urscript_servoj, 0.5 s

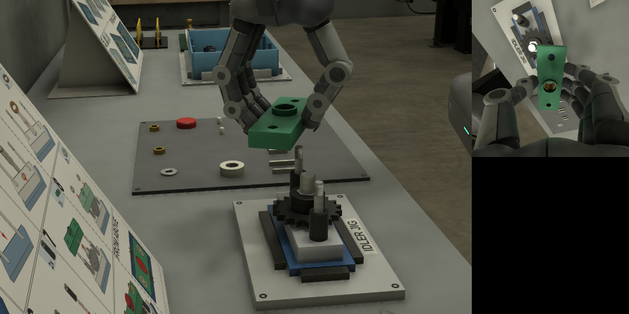R joints -23 6 13 117 -20 68 29, 413 246 1009, 1 0 -100, 98 -19 1, 42, tips 0 -34 175, 30 31 178, 0 31 178, -30 31 178. Torso joints 695. Camera 372 994 1231, 12 -93 -35, -99 -12 -2
servoj([-0.3991, 0.0971, 0.2259, 2.0392, -0.3568, 1.1805, 0.5066])
rq_move(185)
set_thumb([0.000, -0.034, 0.175])
set_index([0.030, 0.031, 0.178])
set_middle([0.000, 0.031, 0.178])
set_ring([-0.030, 0.031, 0.178])
set_torso([0.695])

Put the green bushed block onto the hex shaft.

servoj([-0.4706, 0.1331, 0.3170, 1.9961, -0.3747, 1.1906, 0.3029])
rq_move(210)
set_thumb([0.000, -0.003, 0.163])
set_index([0.030, 0.014, 0.173])
set_middle([0.000, 0.014, 0.173])
set_ring([-0.030, 0.014, 0.173])
